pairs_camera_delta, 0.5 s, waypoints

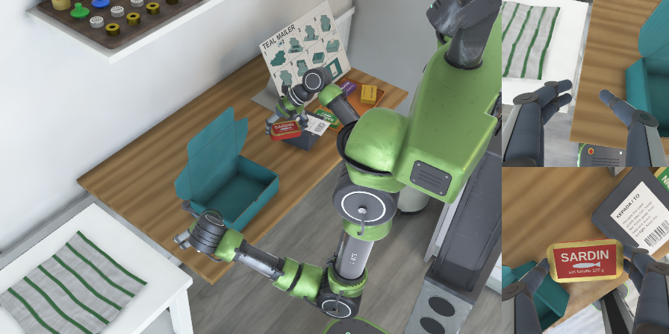R 113 -129 1831, -8 53 84, 96 -19 21, 100, tips 0 -59 146, 12 59 147, -12 58 147. L -175 184 1538, -50 29 81, 58 -58 57, 40, tips 0 29 146, 12 -28 147, -12 -27 147. Base. Camera 2221, 0 -70 -71

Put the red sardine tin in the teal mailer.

R: position x=-126 y=+114 z=-116 rotation rx=+1.5 ry=-20.7 rz=-19.9 grip=-15 thumb thumb_x=+0 thumb_y=+15 thumb_z=+1 index index_x=+0 index_y=-14 index_z=+1 middle middle_x=+0 middle_y=-14 middle_z=+1 | L: position x=+0 y=+0 z=+0 grip=-1 thumb thumb_x=+0 thumb_y=+0 thumb_z=+0 index index_x=+0 index_y=+0 index_z=+0 middle middle_x=+0 middle_y=+0 middle_z=+0
